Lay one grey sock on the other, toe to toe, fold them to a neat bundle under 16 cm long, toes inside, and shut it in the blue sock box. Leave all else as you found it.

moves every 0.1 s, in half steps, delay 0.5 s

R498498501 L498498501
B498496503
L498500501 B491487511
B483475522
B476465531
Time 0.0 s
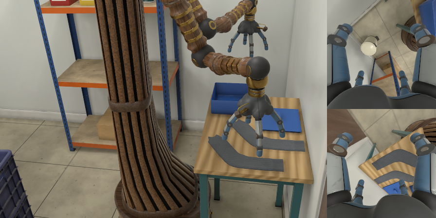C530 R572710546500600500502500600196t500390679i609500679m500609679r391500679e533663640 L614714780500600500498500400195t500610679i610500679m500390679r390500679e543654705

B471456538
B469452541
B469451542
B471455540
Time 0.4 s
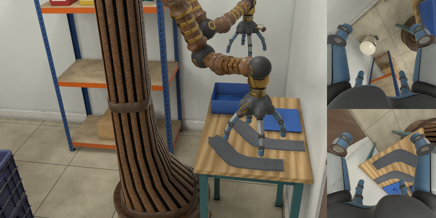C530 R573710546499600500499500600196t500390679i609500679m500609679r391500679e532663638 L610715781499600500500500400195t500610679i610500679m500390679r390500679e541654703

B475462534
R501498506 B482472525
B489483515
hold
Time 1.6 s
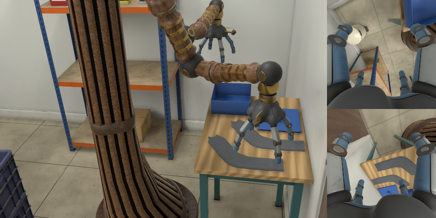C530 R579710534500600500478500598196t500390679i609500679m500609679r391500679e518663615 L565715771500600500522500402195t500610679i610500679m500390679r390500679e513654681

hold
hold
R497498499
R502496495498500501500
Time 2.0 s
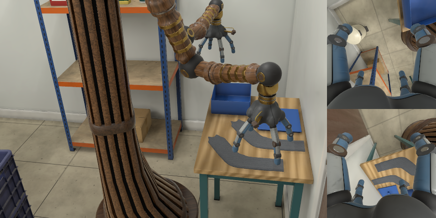C530 R578710533500600500478500598196t500390679i609500679m500609679r391500679e518663615 L564714770500600500522500402195t500610679i610500679m500390679r390500679e513654680

R508494494496498500500e496504486
R512494492494498501500e489508481
R514494492492498501500e490508478
R518492492491496500500e491510475
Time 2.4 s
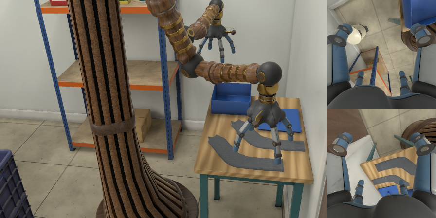C530 R579710533500600500478500598196t500390679i609500679m500609679r391500679e518663615 L565715770500600500522500402195t500610679i610500679m500390679r390500679e513654680

R524492494491494500500e487510471
R527496497491494500500e486510469
R531500501492494497500e484510468
R534504507494492496500e481512467
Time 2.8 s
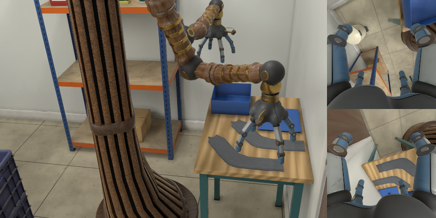C530 R581709531499600496477503597196t500390679i609500679m500609679r391500679e517664612 L565714770500600500522500402195t500610679i610500679m500390679r390500679e513654680

R535508515494490496500e478510466
R532516523496488495500e476510467
R529522531498488495500e475510469
R525526537500488496500e474510470
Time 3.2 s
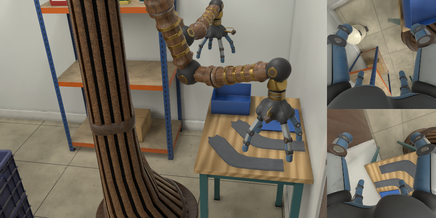C530 R588708530499599489473510596196t500390679i609500679m500609679r391500679e514667604 L565714770500600500522500402195t500610679i610500679m500390679r390500679e513654680

R520532544503488497500e474508470
R513538549504488498500e473506473
R507542554506488499500e472506477
R501544556508488499500e474506481
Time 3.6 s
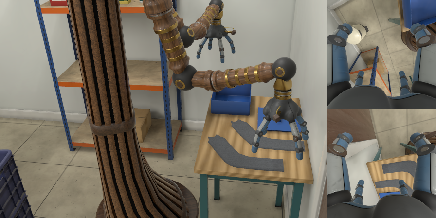C530 R596712535502599485465514593196t500390679i609500679m500609679r391500679e508669597 L565714770500600500522500402195t500610679i610500679m500390679r390500679e513654680

R495546557509490500500e473506484
R488544558509490500500e476504486
R485542555510492502500e478502490
R483536551510494502500
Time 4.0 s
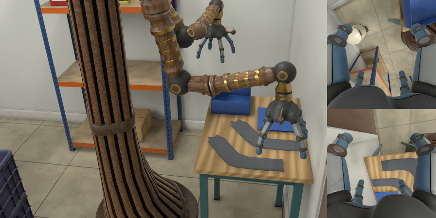C530 R600720545503599488457512589196t500390679i609500679m500609679r391500679e502671591 L565714770500600500522500402195t500610679i610500679m500390679r390500679e513654680

R482532543508494503500
R482528539507494501500
R486520528507496501500
R489512520
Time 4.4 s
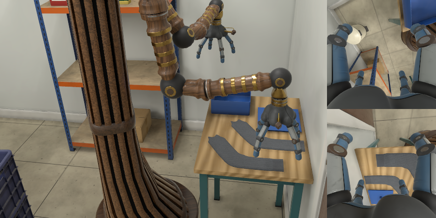C530 R598730556503600493451507587196t500390679i609500679m500609679r391500679e497672588 L565714770500600500522500402195t500610679i610500679m500390679r390500679e513654680

R491506510
R495502504
hold
hold
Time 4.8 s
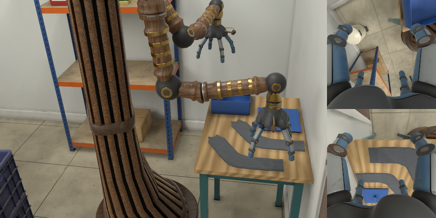C530 R595737566501600498447502585196t500390679i609500679m500609679r391500679e492672586 L565714770500600500522500402195t500610679i610500679m500390679r390500679e513654680

hold
hold
hold
R496496500
hold
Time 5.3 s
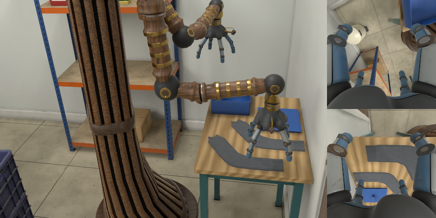C530 R594738568500600500447500585196t500390679i609500679m500609679r391500679e491672586 L565714770500600500522500402195t500610679i610500679m500390679r390500679e513654680

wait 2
L498498501
L501496502502500499500
L504492505e494506507
L507488506504500498500e488510512
L510486509506500495500e484514514
R496498502 L514482507506500495500e479516516
L518478505508500494500e476518520
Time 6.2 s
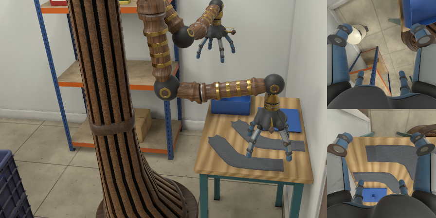C530 R594738568500600500447500585196t500390679i609500679m500609679r391500679e491672585 L565714770500600500522500402195t500610679i610500679m500390679r390500679e513654680

L521476502508500494500e470520522
L524476494508502492500e465522524
L524478485508504492500e459524527
L523480477508504492500e456524528
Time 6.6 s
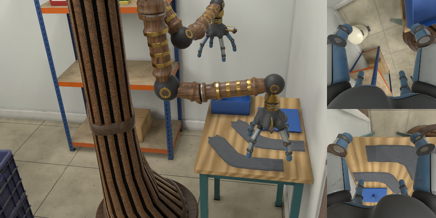C530 R594738568500600500447500585196t500390679i609500679m500609679r391500679e490673585 L567712772502600504522504402195t500610679i610500679m500390679r390500679e509657683

L521484469506506493500e454524529
L518490457503508492500e451522533
L513496446502508495500e448522532
L507502438498510496500e447520533
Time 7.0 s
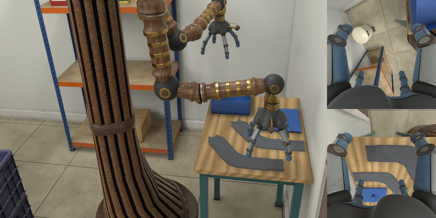C530 R594738568500600500447500585196t500390679i609500679m500609679r391500679e490672585 L573706771506599510521509403195t500610679i610500679m500390679r390500679e501662688

L500510430497510497500e447518533
L490516423496510500500e444516532
L480522417495510502500e445514529
L471526415493510503500e446510526
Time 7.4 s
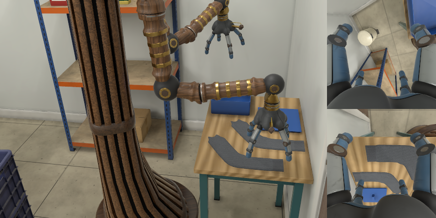C530 R594738568500600500447500585196t500390679i609500679m500609679r391500679e490672585 L578704763511598515517513402195t500610679i610500679m500390679r390500679e489667695

L463528416492510506500e448508525
L457530418492510506500
L452530423490510507500
L450528428491508509500
